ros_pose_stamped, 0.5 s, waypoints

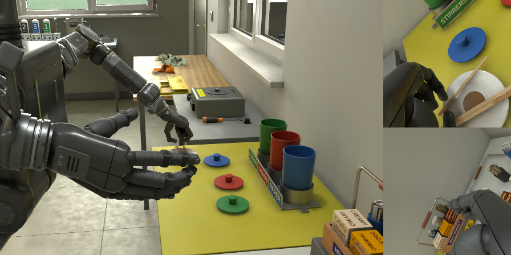R 382 -468 461, 64 76 -8, 70 -63 -34, 96, tips 15 -12 123, 21 106 124, 4 106 125, -13 107 122, -28 104 102. L 362 525 51, 4 1 -100, -100 -2 -4, 7, tips 17 -31 107, 18 -63 108, 6 -43 74, -10 -40 66, -21 -39 59. Base. Camera 433 -979 662, -2 94 -34, 100 1 0
right_pose: {position: {x: 0.3821, y: -0.4676, z: 0.4614}, orientation: {x: -0.710, y: -0.190, z: -0.557, w: 0.387}}
right_gripper: {position: 0.0960}
right_thumb: {thumb_x: 0.0149, thumb_y: -0.0120, thumb_z: 0.1231}
right_index: {index_x: 0.0211, index_y: 0.1056, index_z: 0.1242}
right_middle: {middle_x: 0.0039, middle_y: 0.1063, middle_z: 0.1253}
right_ring: {ring_x: -0.0126, ring_y: 0.1067, ring_z: 0.1216}
right_little: {little_x: -0.0282, little_y: 0.1044, little_z: 0.1022}
left_pose: {position: {x: 0.3616, y: 0.5251, z: 0.0507}, orientation: {x: -0.715, y: 0.699, z: -0.011, w: 0.016}}
left_gripper: {position: 0.0069}
left_thumb: {thumb_x: 0.0171, thumb_y: -0.0313, thumb_z: 0.1066}
left_index: {index_x: 0.0180, index_y: -0.0631, index_z: 0.1076}
left_middle: {middle_x: 0.0064, middle_y: -0.0434, middle_z: 0.0741}
left_ring: {ring_x: -0.0096, ring_y: -0.0402, ring_z: 0.0659}
left_little: {little_x: -0.0215, little_y: -0.0394, little_z: 0.0594}
base: {forward: 0.0000, left: 0.0000, turn_left: 0.000}

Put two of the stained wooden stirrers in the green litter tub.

right_pose: {position: {x: 0.3822, y: -0.4677, z: 0.4614}, orientation: {x: -0.711, y: -0.190, z: -0.556, w: 0.387}}
left_pose: {position: {x: 0.3543, y: 0.5250, z: 0.0442}, orientation: {x: -0.715, y: 0.699, z: -0.011, w: 0.015}}
left_gripper: {position: 0.0072}
left_thumb: {thumb_x: 0.0171, thumb_y: -0.0314, thumb_z: 0.1066}
left_index: {index_x: 0.0171, index_y: -0.0630, index_z: 0.1076}
left_middle: {middle_x: 0.0064, middle_y: -0.0433, middle_z: 0.0741}
left_ring: {ring_x: -0.0096, ring_y: -0.0403, ring_z: 0.0659}
left_little: {little_x: -0.0215, little_y: -0.0390, little_z: 0.0598}
base: {forward: 0.0000, left: 0.0001, turn_left: 0.000}
